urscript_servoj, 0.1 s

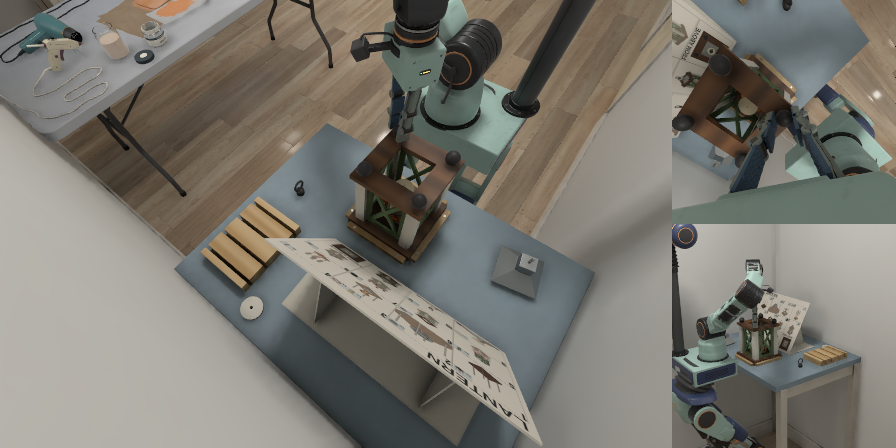R joints -90 -58 -47 132 -39 94 -90, 265 -14 219, 1 0 -100, -54 -84 0, 27. Torso joints 284. Base. Camera 692 203 698, -33 -33 -88, -63 78 -6
servoj([-1.5746, -1.0157, -0.8269, 2.3116, -0.6869, 1.6390, -1.5742])
rq_move(205)
set_torso([0.284])
set_base([0.000, 0.000, 0.0000])

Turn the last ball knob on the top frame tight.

servoj([-1.4173, -0.8865, -0.8188, 2.3179, -0.6126, 1.5239, -1.2060])
rq_move(255)
set_base([0.000, 0.000, 0.0001])
